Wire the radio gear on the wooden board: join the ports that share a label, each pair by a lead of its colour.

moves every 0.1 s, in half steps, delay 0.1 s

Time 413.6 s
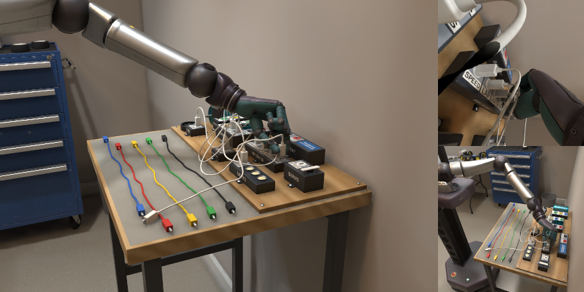C520 R534573463530570435595482524000t509536623i516558625m507545563r490543556l478542551e415501503

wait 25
R498500498
hold
R500502498
R500502498
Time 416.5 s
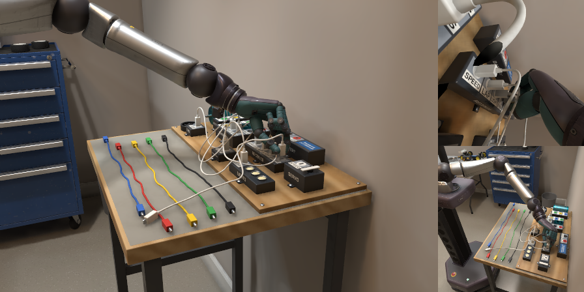C520 R534573463530570435595482524000t509536623i516558625m507545563r490543556l478542551e415501503

hold
R498502498
hold
hold
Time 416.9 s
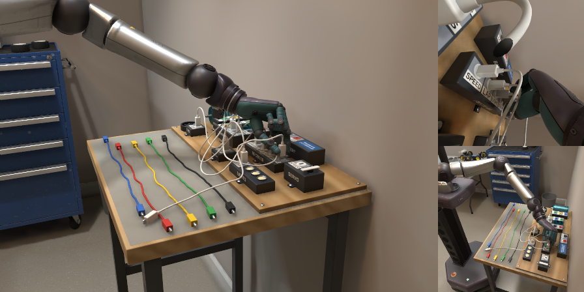C520 R534574464530570435595482524000t509536623i516558625m507545563r490543556l478542551e415501503

hold
hold
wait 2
R498500496500496500500
R498500496500492500500t508524491i504476489
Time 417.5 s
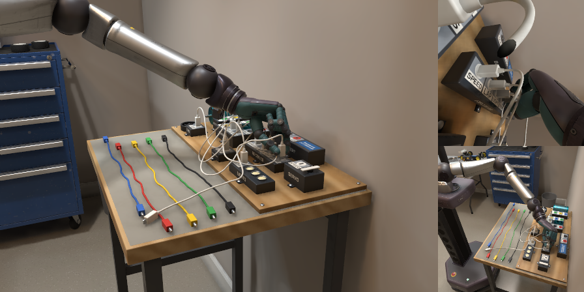C520 R534574464530570435595482524000t509536623i516558625m507545563r490543556l478542551e415501503

R498502496500500500500
R498502496500512500500
R498504498500508498500
R498506496500500498500
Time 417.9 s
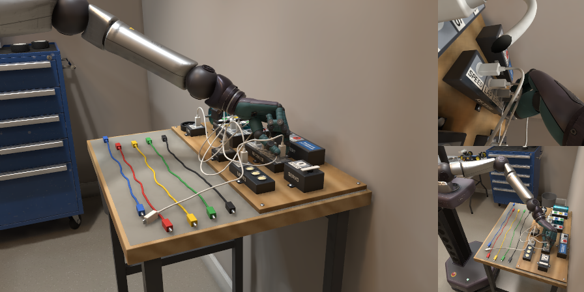C520 R534574463530570435595482524000t509537623i517558625m507545563r490543556l478542551e414502503

R496506498500502498500
R498508498502510498500
R498510496502510498500
R496510496502504498500
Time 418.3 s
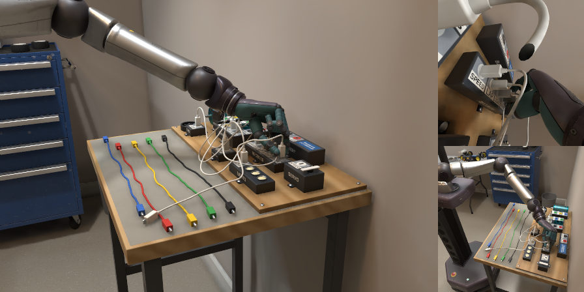C520 R534575464529569434596480521000t508538623i517558625m507545563r490543556l478542551e414503503

R496510494500498498500
hold
R496508494i503474488
hold
